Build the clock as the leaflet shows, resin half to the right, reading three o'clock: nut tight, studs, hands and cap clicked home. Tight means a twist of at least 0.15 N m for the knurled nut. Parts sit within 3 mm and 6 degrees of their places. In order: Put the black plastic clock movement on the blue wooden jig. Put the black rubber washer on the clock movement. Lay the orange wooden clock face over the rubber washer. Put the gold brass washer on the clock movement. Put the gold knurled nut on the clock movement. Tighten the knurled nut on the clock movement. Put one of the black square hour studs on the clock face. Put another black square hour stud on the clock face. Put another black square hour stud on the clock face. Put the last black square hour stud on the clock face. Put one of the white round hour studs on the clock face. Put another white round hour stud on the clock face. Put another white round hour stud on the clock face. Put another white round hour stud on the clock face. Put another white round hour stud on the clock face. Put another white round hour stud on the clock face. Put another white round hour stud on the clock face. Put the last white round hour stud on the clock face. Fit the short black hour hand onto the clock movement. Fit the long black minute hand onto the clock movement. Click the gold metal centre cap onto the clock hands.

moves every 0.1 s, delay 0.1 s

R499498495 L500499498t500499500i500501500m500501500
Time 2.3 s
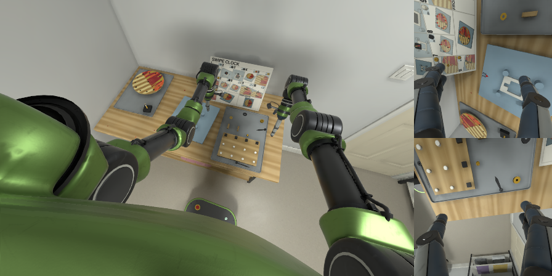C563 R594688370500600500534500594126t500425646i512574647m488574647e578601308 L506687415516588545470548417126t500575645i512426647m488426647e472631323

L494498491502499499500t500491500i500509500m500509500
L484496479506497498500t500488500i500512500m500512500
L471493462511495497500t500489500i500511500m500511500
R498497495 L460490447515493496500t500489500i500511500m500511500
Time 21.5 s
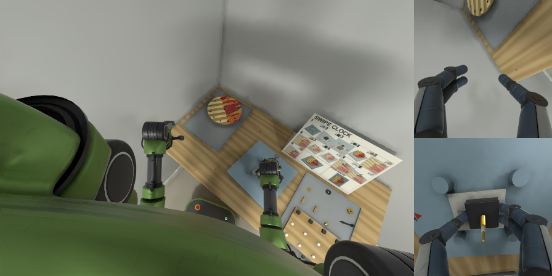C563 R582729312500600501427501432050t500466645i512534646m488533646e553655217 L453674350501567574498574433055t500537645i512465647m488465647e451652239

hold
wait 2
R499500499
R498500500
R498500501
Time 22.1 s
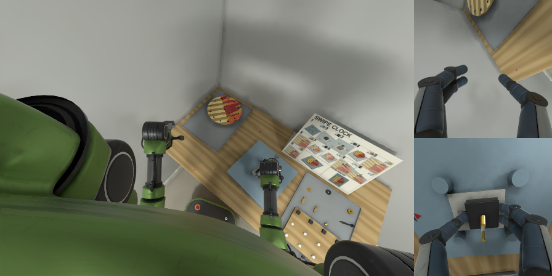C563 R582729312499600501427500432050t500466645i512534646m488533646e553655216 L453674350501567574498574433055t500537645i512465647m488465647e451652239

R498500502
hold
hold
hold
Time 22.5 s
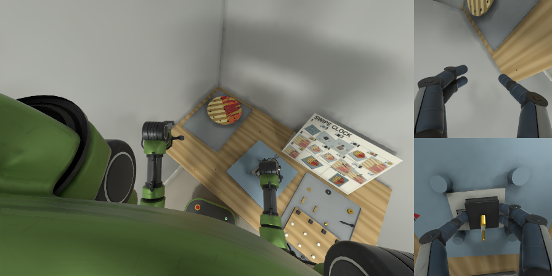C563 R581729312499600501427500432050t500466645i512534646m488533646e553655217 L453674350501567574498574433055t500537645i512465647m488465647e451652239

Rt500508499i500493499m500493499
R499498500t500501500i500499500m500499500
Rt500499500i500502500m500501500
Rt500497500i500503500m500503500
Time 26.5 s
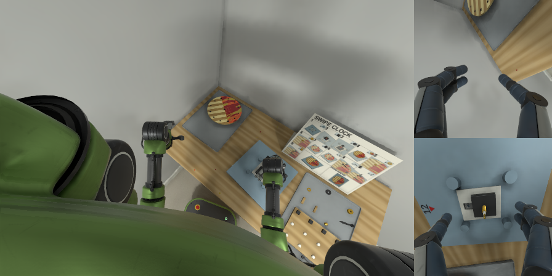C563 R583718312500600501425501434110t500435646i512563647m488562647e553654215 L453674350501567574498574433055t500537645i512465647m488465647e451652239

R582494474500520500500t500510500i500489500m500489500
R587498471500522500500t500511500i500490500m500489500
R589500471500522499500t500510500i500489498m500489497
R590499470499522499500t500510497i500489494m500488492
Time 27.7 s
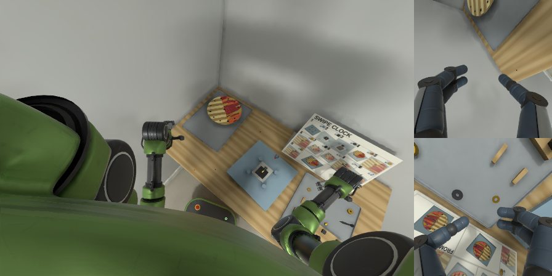C563 R660717288499600501400499494044t500469630i512530631m488529631e572653238 L453674350501567574498574433055t500537645i512465647m488465647e450652239

R528528490499509498500
R513520495500505498500t500501500
hold
hold
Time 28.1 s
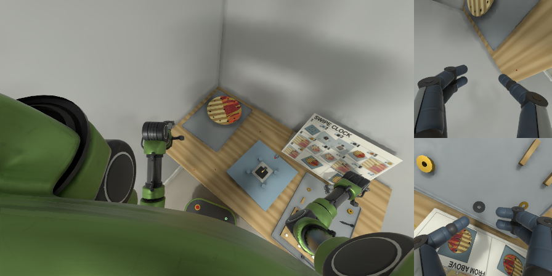C563 R672726284499600500400499506041t500470630i512528631m488528631e581650242 L453674350501567574498574433055t500537645i512465647m488465647e450651238

hold
R499499500500500500500
hold
hold
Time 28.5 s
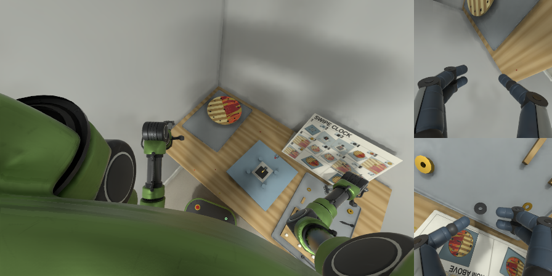C563 R672727284500600501400500507041t500470629i512528631m488528631e582650243 L453674350501567574498574433055t500537645i512465647m488465647e450651238

hold
hold
R499499499
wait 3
R501507501500506500500
R503515502500512500500
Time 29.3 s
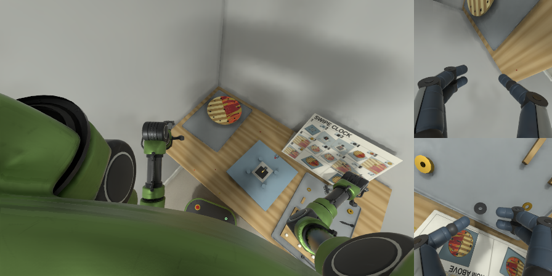C563 R672727284500600501400500507041t500470629i512528631m488528631e582650243 L453674350501567574498574433055t500537645i512465647m488465647e450652238

R504524502499515500500
R504528502499514500500
R502526501499510499500
R501521500
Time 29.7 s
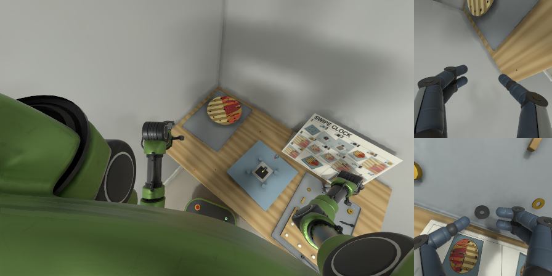C563 R674734285500600500402500521041t500470629i512528631m488528631e587647246 L453674350501567574498574433055t500537645i512465647m488465647e450651238

R499513499
hold
hold
hold
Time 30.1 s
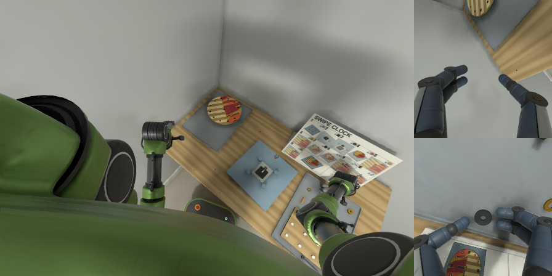C563 R674738285500600500403501525041t500471629i512528631m488528631e590646248 L453674350501567574498574433055t500537645i512465647m488465647e450651238

Rt500500501
hold
Rt500504501i500496500m500496500
R499501500t500505500i500495500m500495500
Rt500505500i500495500m500495500
Rt500505500i500495500m500495500
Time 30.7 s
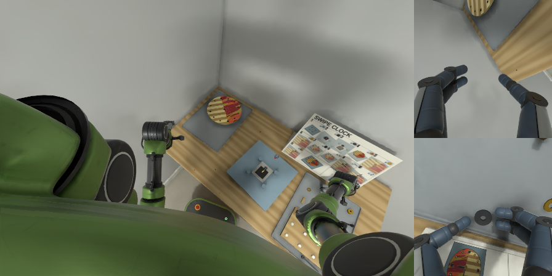C563 R674738285501600499403501525036t500473629i512526631m488526631e590646248 L453674350501567574498574433055t500537645i512465647m488465647e450651238

Rt500505500i500495500m500495500
Ri500495500m500495500
Rt500504501i500495500m500495500
Rt500504501i500495500m500495500
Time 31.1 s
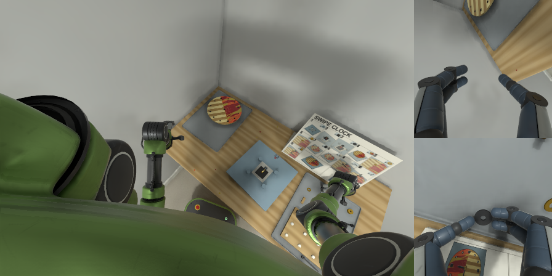C563 R674738285501600499403501525024t500479629i512520631m488520631e590645249 L453674350501567574498574433055t500537645i512465647m488465647e450652238

Rt500504501i500495500m500495500
Rt500505500i500495500m500495500
Rt500505500i500500499m500500499
Ri500500499m500500499
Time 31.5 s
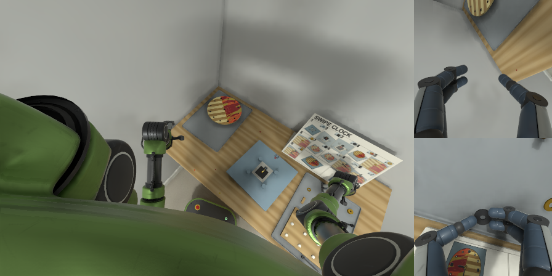C563 R674738285501600499403501525018t500481630i512517631m488517632e590645249 L453674350501567574498574433055t500537645i512465647m488465647e450652239

Rt500506500
hold
Rt500506499
Rt500506499i500499499
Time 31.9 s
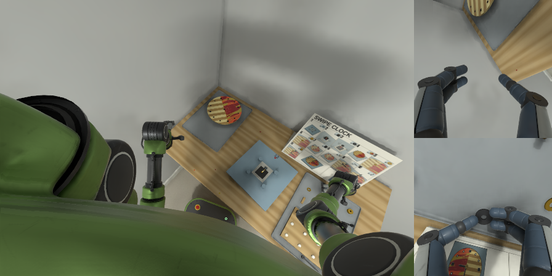C563 R675738285501600499403501525018t500484630i512519631m488518632e590645249 L453674350501567574498574433055t500537645i512465647m488465647e450652239

Rt500506499
Rt500506499m500498499
Rt500502499i500499499
Rt500503498i500497499m500496498
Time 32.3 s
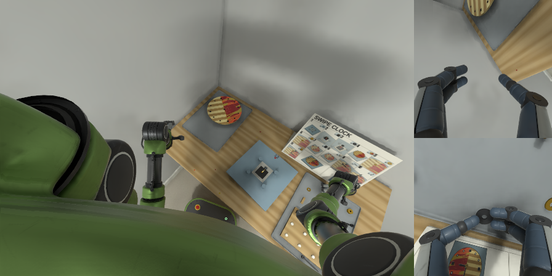C563 R675738285501600499403501525017t500486630i512520631m488519632e590645249 L453674350501567574498574433055t500537645i512465647m488465647e450652239

Rt500504497i500496498m500495498
R497501499
R497499499m500496498
R497495499
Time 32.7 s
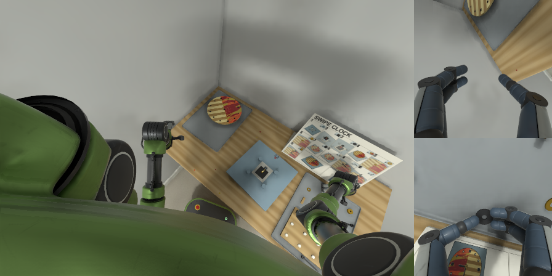C563 R674738285501600499403501525017t500485629i512519631m488519631e590645249 L453674350501567574498574433055t500537645i512465647m488465647e450652239

R498491499
R499483499
R499476499
R499476499
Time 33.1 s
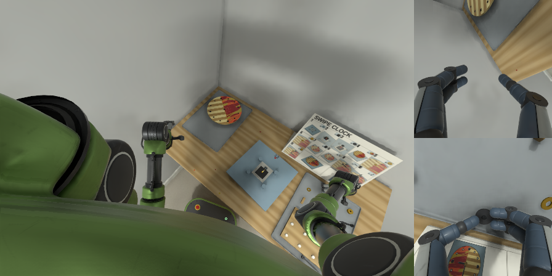C563 R674736285501600499403501525016t500485629i512519631m488519631e589646248 L453674350501567574498574433055t500537645i512465647m488465647e450651238

R499479499
R499487499
hold
hold
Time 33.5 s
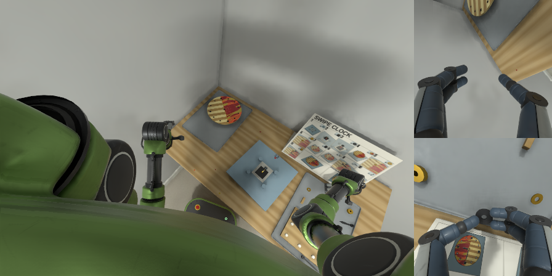C563 R674730285501600500403501525016t500485630i512519631m488519631e586648246 L453674350501567574498574433055t500537645i512465647m488465647e450652238

hold
hold
hold
R498490500
R495482501
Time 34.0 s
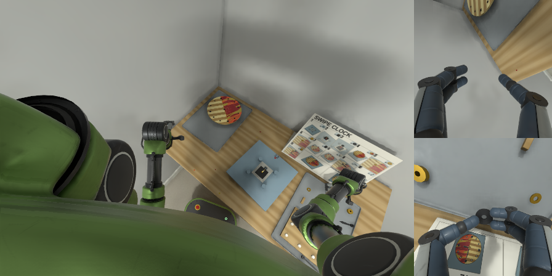C563 R674729285500600499403501525016t500485630i512519631m488519631e586648246 L453674350501567574498574433055t500537645i512465647m488465647e450652238

R485471504501500500500
R471464507
R454462512
R439463516
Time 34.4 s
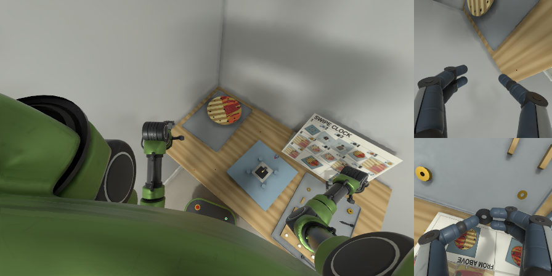C563 R669721286501600500403501525017t500485630i512519631m488519631e582649244 L453674350501567574498574433055t500537645i512465647m488465647e450651238

R427473520
R420484522
R417494523
R417498524
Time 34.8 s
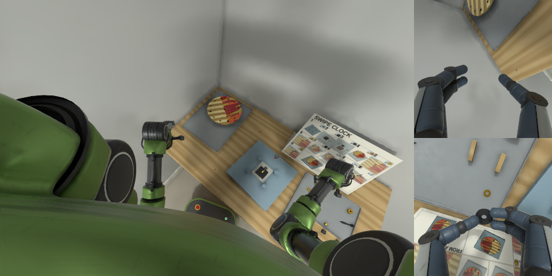C563 R648713292501600500403501525017t500485630i512519631m488519631e569653239 L453674350501567574498574433055t500537645i512465647m488465647e450652238

R416500523
R416500523
R416501523
R416500524
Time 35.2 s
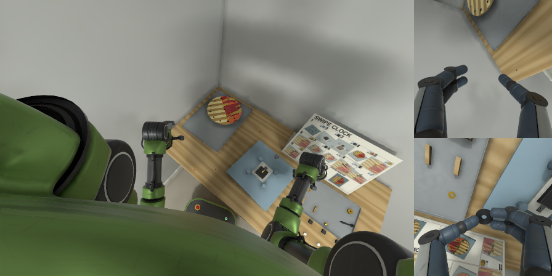C563 R623713300501600500403501525017t500485630i512519631m488519631e559655232 L453674350501567574498574433055t500537645i512465647m488465647e450652238

R416500524
R417501523
R423501521
R433501518
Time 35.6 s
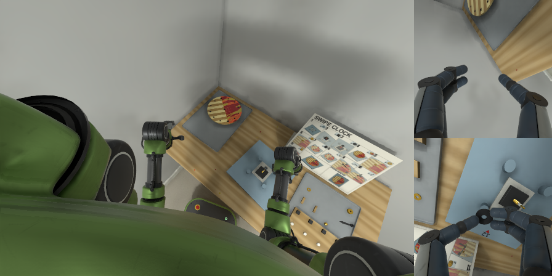C563 R598713307501600500403501525017t500485630i512519631m488519631e556655229 L453674350501567574498574433055t500537645i512465647m488465647e451652239

R451506513
R468510508
R484511504
hold
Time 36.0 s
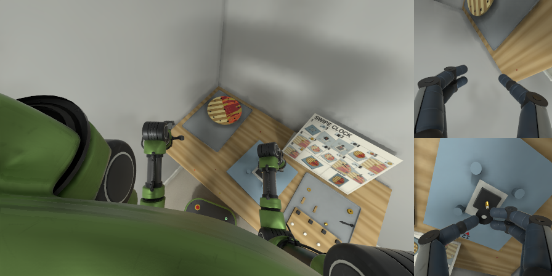C563 R583715312501600500403501525017t500485630i512519631m488519631e556655230 L453674350501567574498574433055t500537645i512465647m488465647e451652238

R497503500
hold
hold
hold
hold
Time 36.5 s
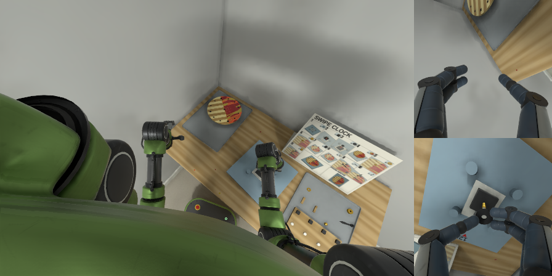C563 R581716312500600500403500525017t500485630i512519631m488519631e556655230 L453674350501567574498574433055t500537645i512465647m488465647e451652239

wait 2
R500505499
R501510498500500501500
R501516498
R500519498
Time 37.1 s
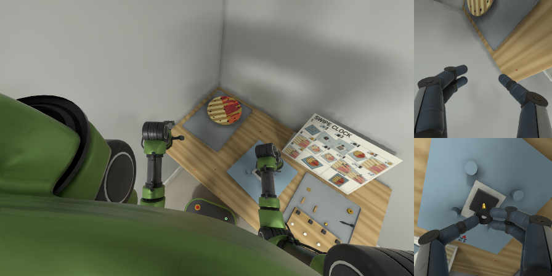C563 R582718312500600500403500525017t500485630i512519631m488519631e556655231 L453674350501567574498574433055t500537645i512465647m488465647e451652239

R500521499
R500522499
R500522499
R499521499
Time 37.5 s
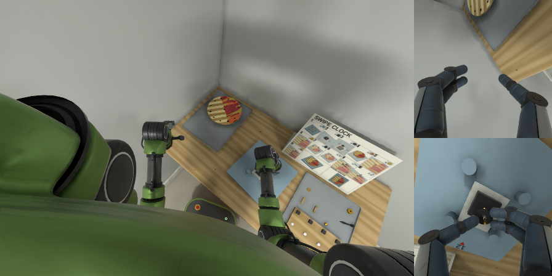C563 R582725312499600500403500525017t500485630i512519631m488519631e556655231 L453674350501567574498574433055t500537645i512465647m488465647e451652238

R499518499
R499514499
R500508499
R500504499
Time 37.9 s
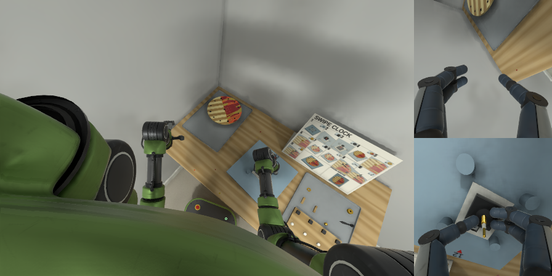C563 R581730312499600500403500525017t500485630i512519631m488519631e556655232 L453674350501567574498574433055t500537645i512465647m488465647e451652238

hold
hold
hold
Rt500502499i500498499m500498499 L514497506501508500500
Rt500500501i500499500m500499500 L530494515502517499500
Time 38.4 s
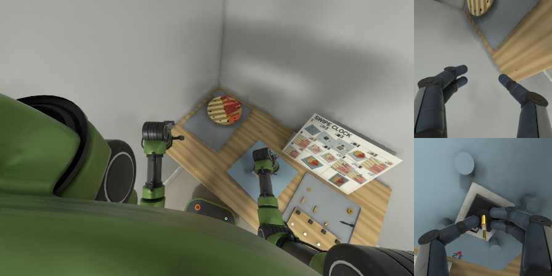C563 R582731312500600500403500525017t500485630i512519631m488519631e556655233 L453674350501567574498574433055t500537645i512465647m488465647e451652239

Rt500498500i500502500m500502500 L550490525504528499500
R500500499t500497500i500503500m500503500 L564488533505536498500
R500497499t500495500i500505500m500505500 L573487537506541498500
R500493499t500488500i500508500m500508500 L578486540506544497500
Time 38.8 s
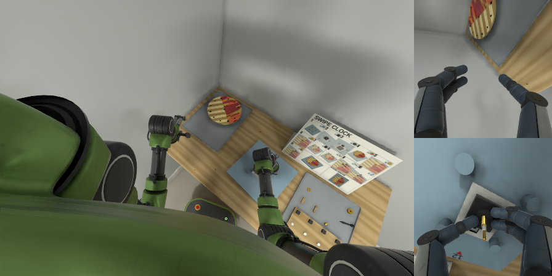C563 R582731312500600500403500525020t500483630i512521631m488521631e556655233 L469672358523564573481577439055t500537645i512465647m488465647e449653246

R500486499t500490500i500505500m500505500 L579485541506545496500
R500480499t500493500i500502500 L580484541505545496500
R500473499 L580484541504545496500
R500468499m500499500 L580484542503545496500
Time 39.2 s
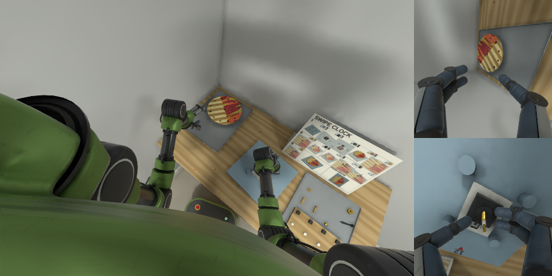C563 R581727311500600500403500525036t500473630i512526631m488526631e556655231 L494667370556559558459581458055t500537645i512465647m488465647e452655265

R500462501 L580483542502545498500
R502458505500500501500 L581483543500545502500
R506453519501500504500 L581483543499544510500
R512449533502500508500 L579483541499542520500
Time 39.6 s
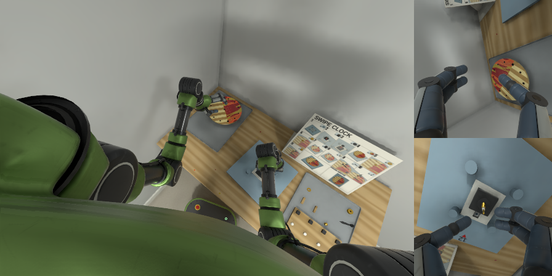C563 R582715312499600500403499525036t500473630i512526631m488525631e556655230 L519663383577558526445582482055t500537645i512465647m488465647e460651291

R516446547503500511500 L573483536500537528500
R519445554503500513500 L565483530501532533500
R521444558504500513500 L553485523502525532500
R521443559504500513500 L540487516502519528500
